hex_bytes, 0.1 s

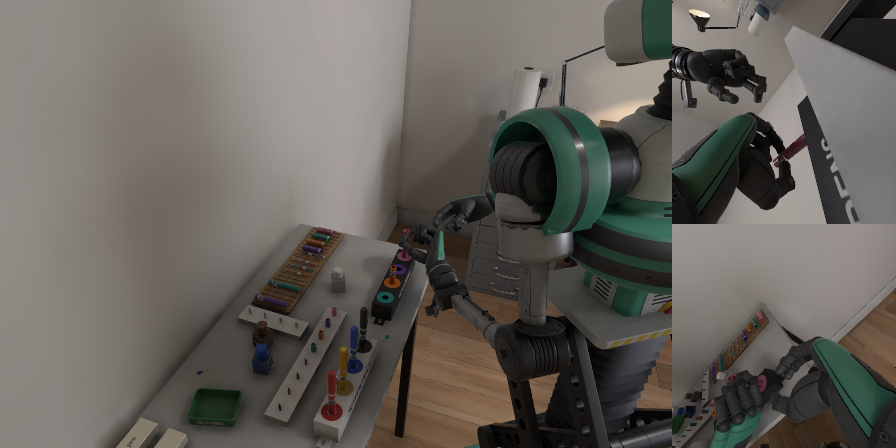R 283 736 1154, -71 30 -64, -51 40 76, 26, tips 15 27 124, 24 67 125, 6 68 125, -10 40 67, -21 39 60. L 171 727 1104, -79 -29 55, -59 6 -81, 1, tips 17 -34 106, 19 -57 108, 6 -45 63, -10 -43 56, -22 -42 51. Base. Camera 840, 0 54 84, 100 0 0

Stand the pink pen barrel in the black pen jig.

800800800800800800BB98008008008008008008008008008008008008008008008338037F1800800800FFF800800800800800800800800800800800800800800800800800800
